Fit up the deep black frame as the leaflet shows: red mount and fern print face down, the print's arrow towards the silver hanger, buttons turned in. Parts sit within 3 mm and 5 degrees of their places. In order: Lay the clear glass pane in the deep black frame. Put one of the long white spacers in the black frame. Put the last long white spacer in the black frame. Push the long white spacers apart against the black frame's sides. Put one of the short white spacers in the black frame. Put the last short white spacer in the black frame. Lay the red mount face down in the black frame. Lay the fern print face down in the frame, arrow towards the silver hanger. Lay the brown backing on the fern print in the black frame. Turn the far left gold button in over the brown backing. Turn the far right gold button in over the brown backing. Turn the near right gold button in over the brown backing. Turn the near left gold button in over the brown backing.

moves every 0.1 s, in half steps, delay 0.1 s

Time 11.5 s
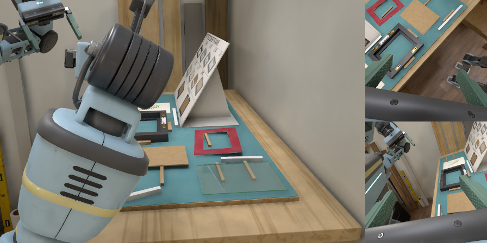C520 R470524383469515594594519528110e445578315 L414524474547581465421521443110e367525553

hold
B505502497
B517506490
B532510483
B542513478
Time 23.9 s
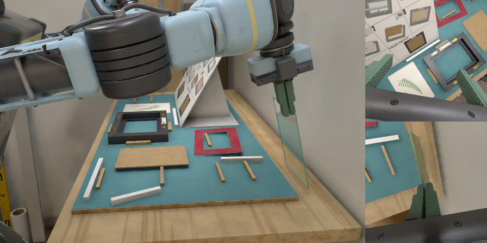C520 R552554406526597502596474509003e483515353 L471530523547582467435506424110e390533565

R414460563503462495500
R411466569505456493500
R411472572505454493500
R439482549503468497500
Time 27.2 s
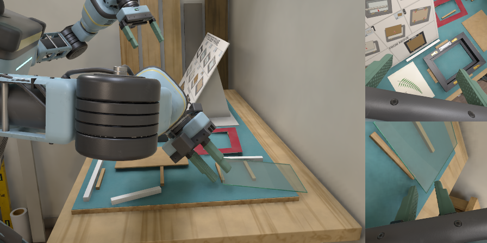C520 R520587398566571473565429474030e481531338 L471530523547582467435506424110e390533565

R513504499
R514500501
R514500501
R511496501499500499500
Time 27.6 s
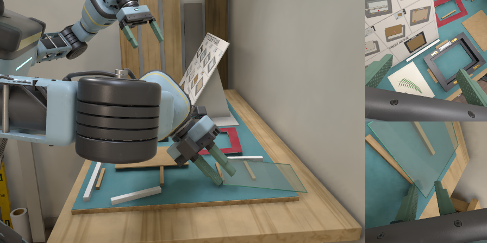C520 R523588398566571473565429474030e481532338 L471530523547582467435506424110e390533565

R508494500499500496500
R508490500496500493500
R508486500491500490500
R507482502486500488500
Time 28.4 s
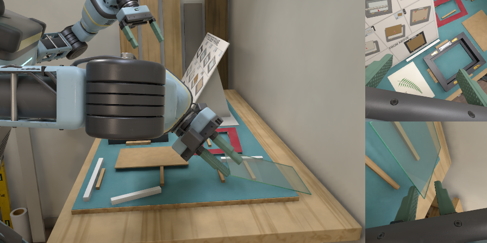C520 R527581398573559465558420485030e482528343 L471530523547582467435506424110e390533565

R520452501489494502494
R524452500494490505500
R531452499500486508500
R534458499505484517500
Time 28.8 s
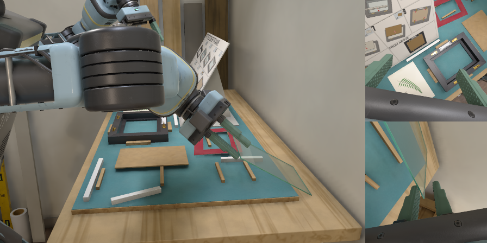C520 R531571398573559466561421494024e482519344 L471530523547582467435506424110e391533565

R535462501510484523492
R538464501511486525500
R541468501513486526500
R543468499513486526500
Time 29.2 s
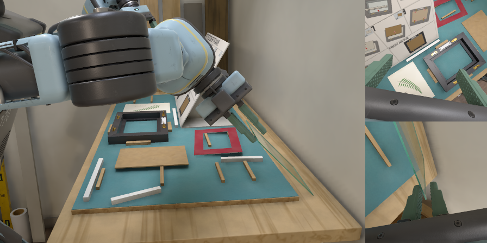C520 R539564398565573478574433497016e480515338 L471530523547582467435506424110e391533565

R544470498514488528500
R545474500516490526500
R550478501516492526500
R551482500513494526500
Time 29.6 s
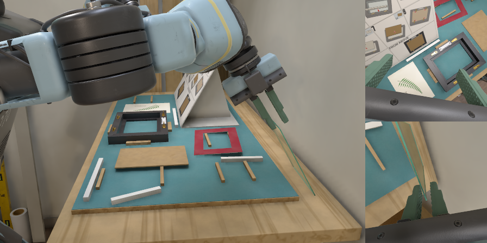C520 R549558398550586492586450497016e479513338 L471530523547582467435506424110e391533565

R550484498509496525500
R536494498504498523500
R518506500502500517496
R506512500501500513500
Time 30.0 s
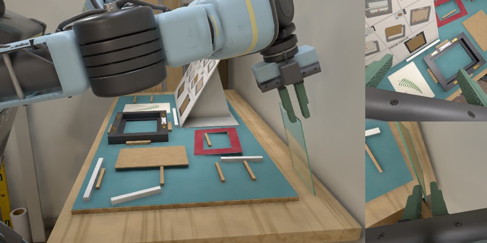C520 R558556398533594499594467496016e482513347 L471530523547582467435506424110e391533565

R499514499501500510500
R496508498500500508500
R497504500
hold
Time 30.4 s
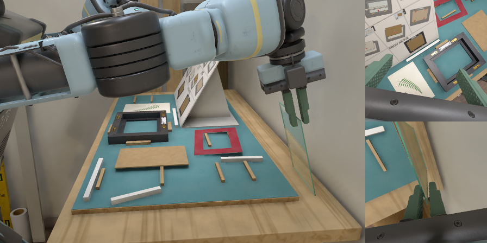C520 R557558398526596499596474496012e482515351 L471530523547582467435506424110e391533565

hold
hold
R500500500500500500488
hold
hold
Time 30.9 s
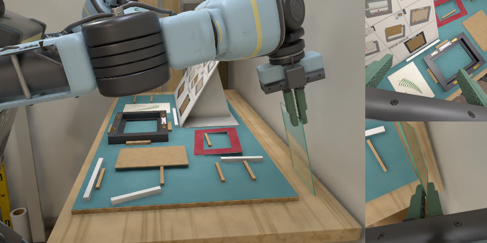C520 R557558398526596499596474496002e483515352 L471530523547582467435506424110e391533565

hold
hold
hold
R481486512500494500500
R459474529501484499500
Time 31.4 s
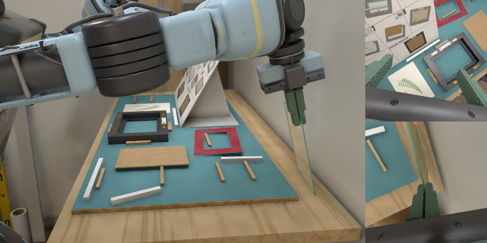C520 R557558398526596499596474497001e483515352 L471530523547582467435506424110e391533565

R438462548502472496500
R426462558502460493500
R418464568503452492500e490480471
R414470572506450492500e490482477
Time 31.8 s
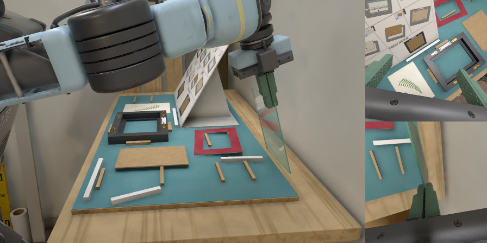C520 R543550409529595506593470519001e481512346 L471530523547582467435506424110e391533565

R414474577506448492500
R414480580506448495500
R416478586506448495500
R417486588507448496500
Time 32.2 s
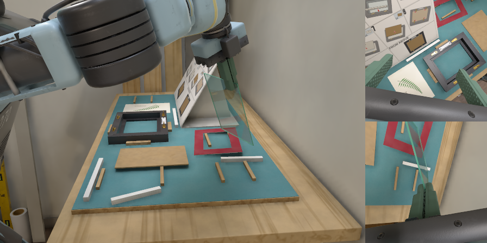C520 R525544426529593522578463551001e480509344 L471530523547582467435506424110e391533565

R420488588507450496500
R422490589509450498500
R424492592507450499500
R426496594507452499500e507502556
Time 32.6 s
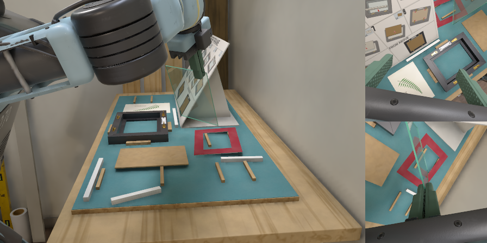C520 R508542445521591536552458574001e481509350 L471530523547582467435506424110e391533565

R427498595507452499500e504502561
R428498597508452500500
R430502598508452500500
R433508595507454502500
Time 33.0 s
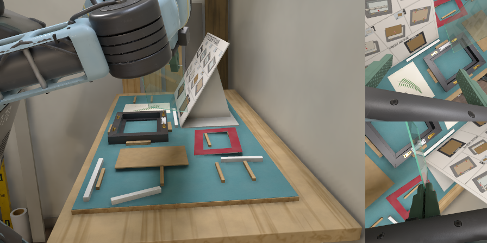C520 R493542466506589546523454586001e482511364 L471530523547582467435506424110e390533565

R437508589507458502500
R443512578505462503500
R457510557504474502500
R471510537503484500500
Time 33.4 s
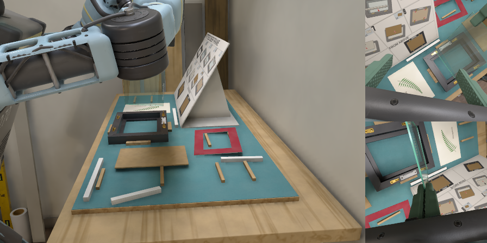C520 R480544484490587549497451587001e481515381 L471530523547582467435506424110e390533565

R485506516
R496502504501498501500
hold
hold
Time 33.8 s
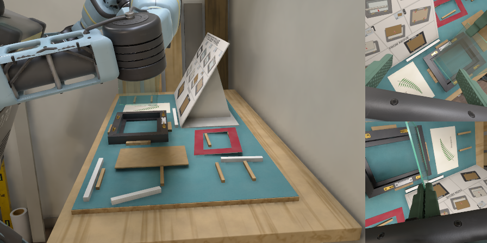C520 R477545487487586549493450586001e480516386 L471530523547582467435506424110e390533565

R506510497500502500500
R507520496501504499500
R506526497
R501526501500500500500
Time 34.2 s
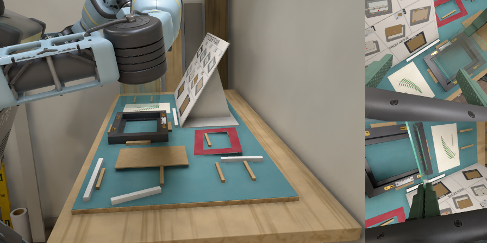C520 R478548487489586550494450586001e480518385 L471530523547582467435506424110e390533565

R500526503
R501524504
R504516504
R507506505501502499500
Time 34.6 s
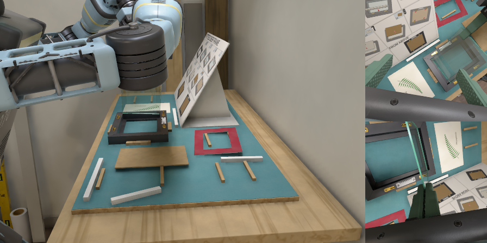C520 R478554488488586549494450586001e481521385 L471530523547582467435506424110e390533565

R501502504502502496500
R494506503500504494500
R493508501499504493500
R492506500502504493500
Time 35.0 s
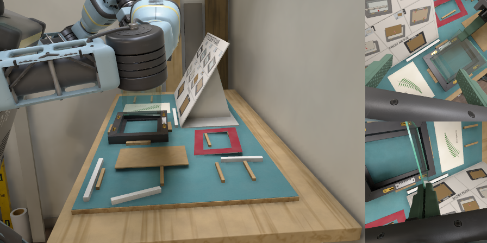C520 R478555488491586549494450586001e481521385 L471530523547582467435506424110e390533565

R492506500502504493500
R493508501500504494500
R496508504
R497510505500502497510
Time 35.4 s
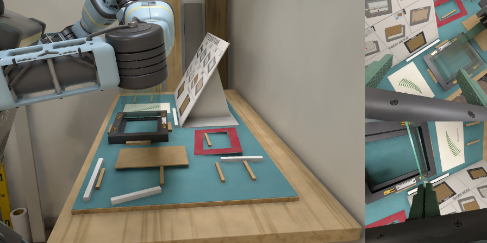C520 R476556488496587550494450586001e481520385 L471530523547582467435506424110e390533565

R498508504500502497508
hold
hold
R499502496500498500510
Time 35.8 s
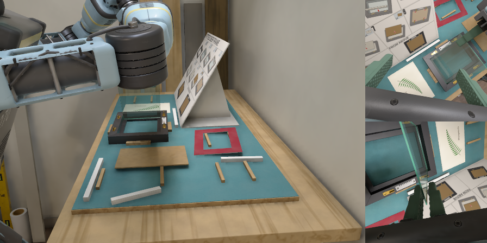C520 R476557489498587550494450586011e481520385 L471530523547582467435506424110e390533565

R500510479500498503500e507502478
R502522460500500503515e512510460
R504534451e513514451
R503542449
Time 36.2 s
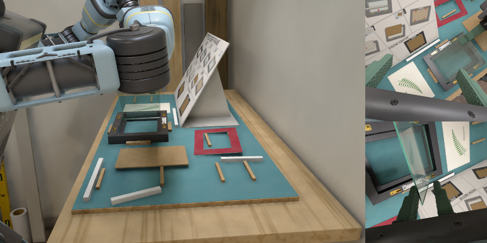C520 R476561483497587550494450586026e482521381 L471530523547582467435506424110e391534565

R502550455499498501500
R504556459496500501500
R503556468492500500500
R502554472489500499500
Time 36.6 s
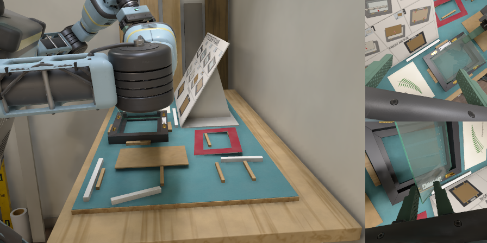C520 R476572474496587548494452587026e484526371 L471530523547582467435506424110e390533565

R501548480487500498500
R501540486489500499500
R502534490492500500500
R500528492492500500500
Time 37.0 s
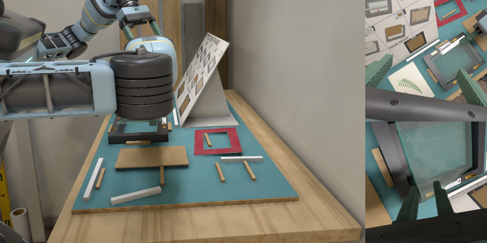C520 R477581470497591541494459591026e484529371 L471530523547582467435506424110e390533565

R500518492
R500510492497500500500
R501502489
R501492489
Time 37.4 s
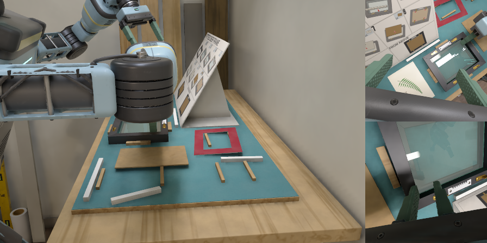C520 R477585468497593538494462592026e484531371 L471530523547582467435506424110e390533565

R502472487
R502456487
R502450487
R501456489
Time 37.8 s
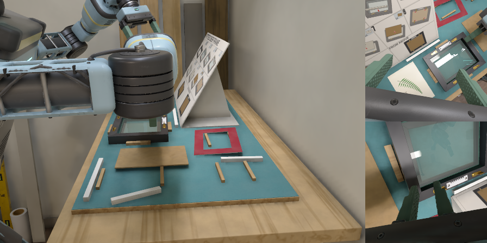C520 R477578465497593538494462592026e484528368 L471530523547582467435506424110e390533565

R499474493
hold
hold
hold
R504480483501512504500 L496502471500506500500
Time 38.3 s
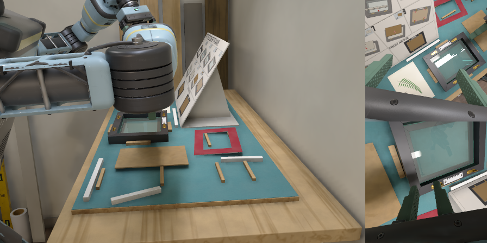C520 R477574464497593538494462592026e484525367 L471530523547582467435506424110e390533565

R508458464504526507500 L490504441500514503491
R510440440507540510500e497466430 L485512411500518503500
R511436423508550515500e492466413 L483520391500520503487
R513434413509558519500e484468401 L482526384500522503500
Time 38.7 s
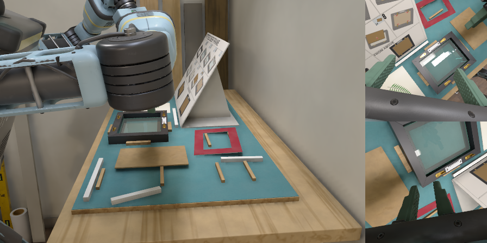C520 R479564455501591541516459590026e484521358 L469532509542583463428505431094e394534564

R515436409510560520500 L481530383500522503489
R522436408512560519500 L481532383500520503500
R525444405510558520500 L479536384500520503490
R532442404513558521500 L482534387501520501500
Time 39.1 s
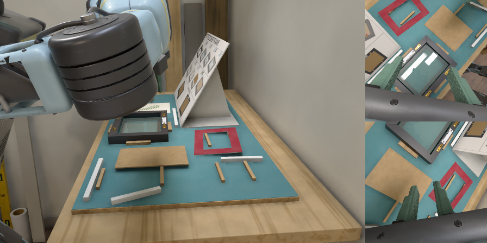C520 R482551435508588547559458569026e479516336 L465538484534584457418504443071e406537559

R536444406513558521500 L482538387500520503490
R542446406513558521500 L481540386500520503500
R545448409513558521500e447494424 L479540387500520503490
R546454413515556519500e451494436 L481542388501520501500e569512436
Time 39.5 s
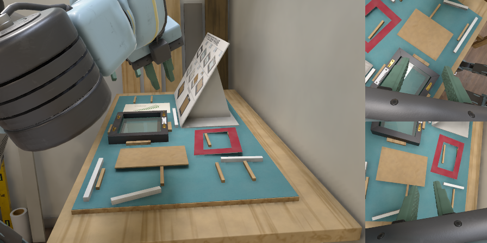C520 R490539414516585551587464533026e469515316 L460547459526585453410503456051e421540549

R544458423513550518500e456496448 L482544390501518501490
R534466440511538512500e468500464 L480544391501518501500
R524478457507526507500 L480546391500520503490
R511488479504512504500 L480548391500520503500
